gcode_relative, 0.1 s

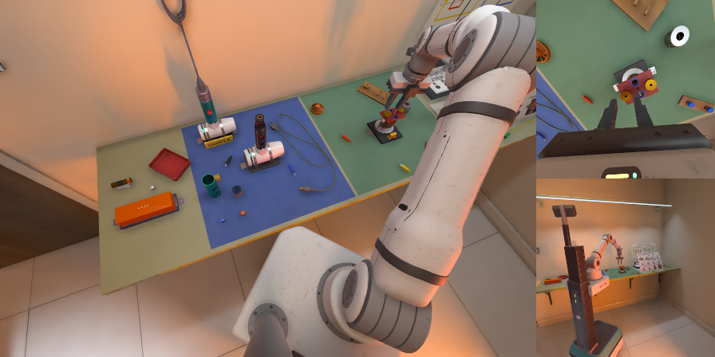R 712 65 141, -1 0 -100, 46 -89 -1, 29. Base. Head 28 63. Camera -20 179 739, 40 21 -89, 47 -88 0

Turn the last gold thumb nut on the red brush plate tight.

G91 G1 X-0.7 Y0.1 Z0.3 A0.0 B0.0 C11.4 S29.4
